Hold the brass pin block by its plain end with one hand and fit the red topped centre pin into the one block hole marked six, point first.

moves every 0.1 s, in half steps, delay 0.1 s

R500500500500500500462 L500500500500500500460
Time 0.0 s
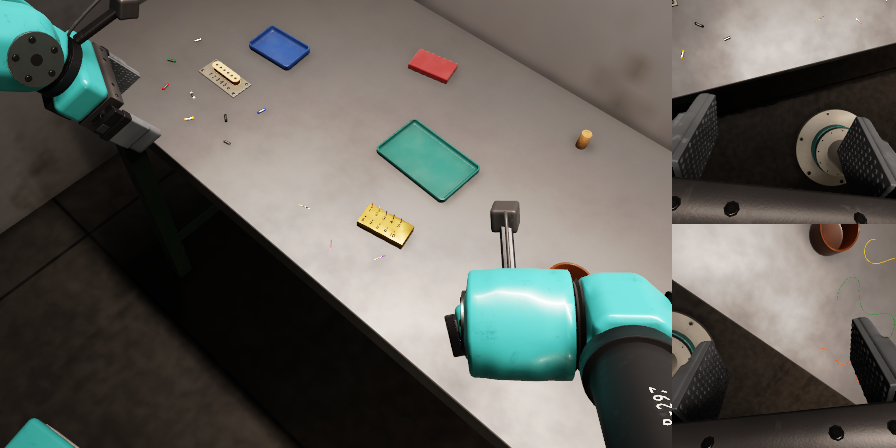C558 R548654316527589538594467509094 L441648383550584521539500408094

R505502512503500497500 L507504504499504502460
R515504529510498494500 L516512509497508503460
R523506552517494492500 L531520515493516504460
R531506570522492489500 L542526520492522506460
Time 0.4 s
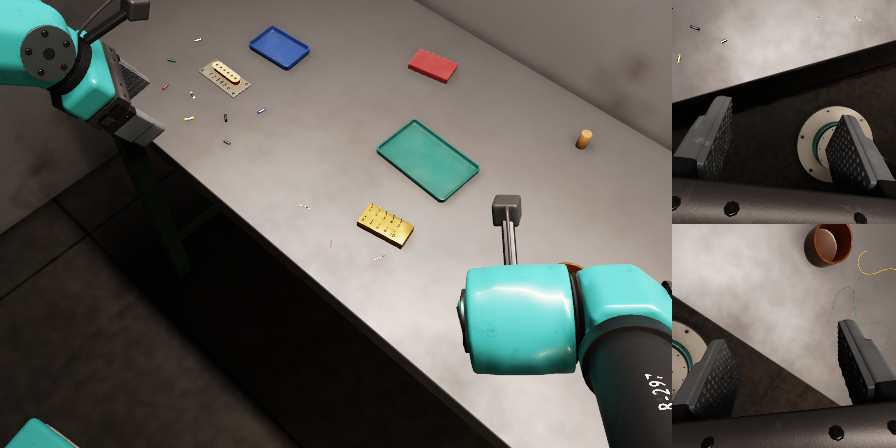C558 R551655320529586542593464508072 L443649385550585518535499406069

R527508582526490488500 L550532522490526508460
R522506587530486489500 L555534519488528505460
R513506589531482494500 L558534516489530501460
R506504585530480498500 L558532514490532499462
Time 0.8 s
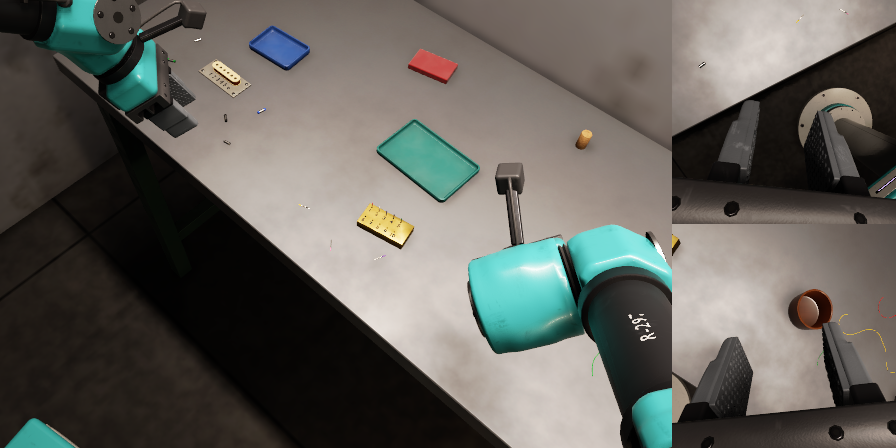C558 R556656338531573561589455509056 L455656389548588501516493401033

R497504578529478502500 L559530512488532497500
R490502574528476503500 L559528510489530493500
R484504568526474505500 L560526508490530491500
R477506562521472508500 L559526506492528490500
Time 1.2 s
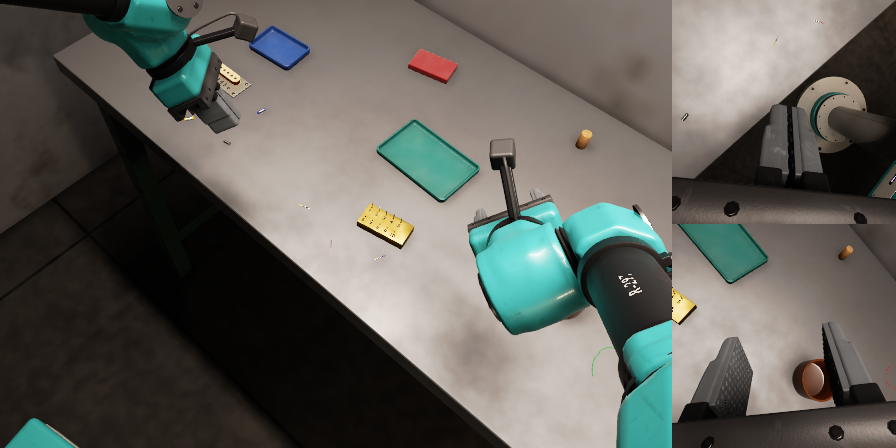C558 R555657355518559579588454514056 L468663391549586483492485401000

R472510557516470511500 L557526503493528488500
R469516552513468512500 L557524503492528485500
R468522543511468511500 L558522501492528483500
R465526538507468512500 L556522501493526481500
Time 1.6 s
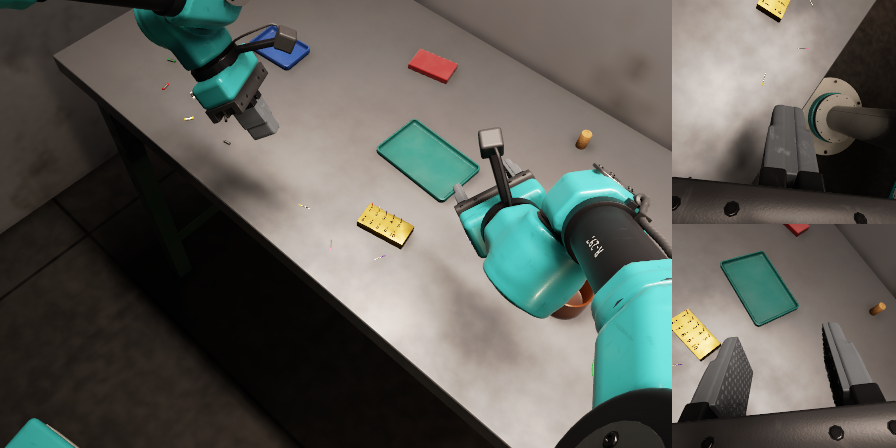C558 R549660367495550587586458529056 L481668392551580467469481407000

R464530532503468513500 L556524499493526481500
R464536525498468514500 L554526498493526479500
R466542518492468514500 L553526496493524479500
R465548513488468513500 L553526496494524478500
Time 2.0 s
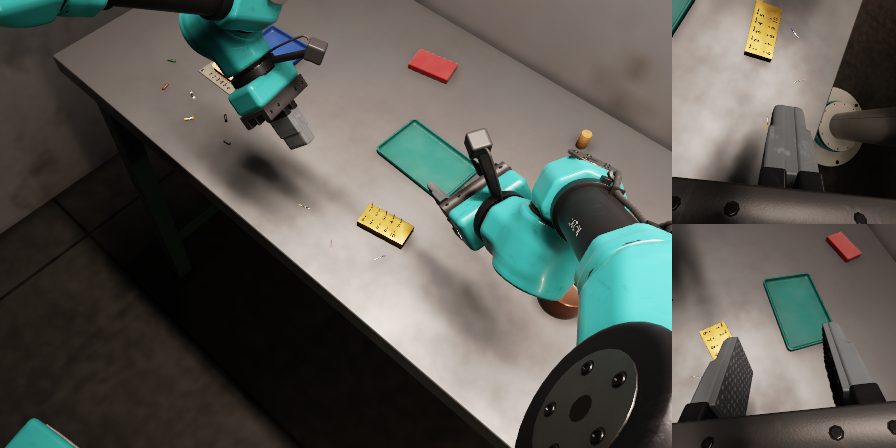C558 R541667373469547583580466549056 L493673391554570453449483416000

R467552508486470513500 L553528494494522478500
R468554502484472512500 L552532493494522478500
R468558497482472512500 L550536491494522476500
R469562494480474511500 L549540486492520475500
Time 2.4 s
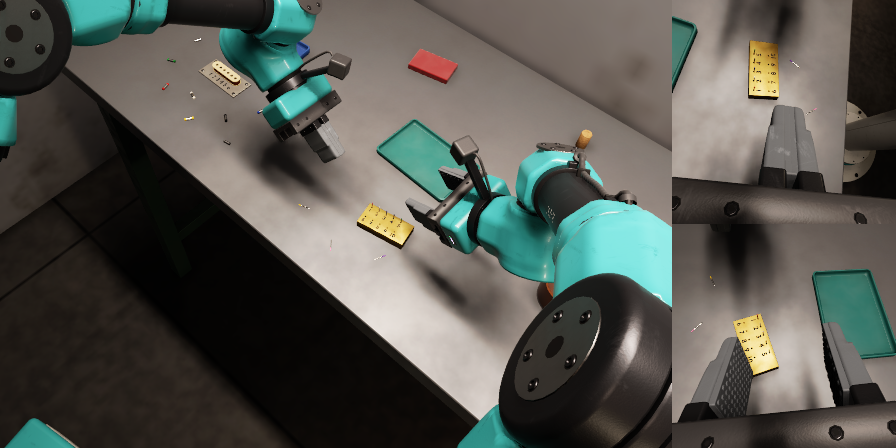C558 R534679374447551568570480569056 L504680389555558440432489427000

R473560493481476509500 L545540485492518477500
R478552490481480507500 L539538486493514479500
R484544491484484506500 L532534488496512482500
R488532492489488503500 L523526492497508487500
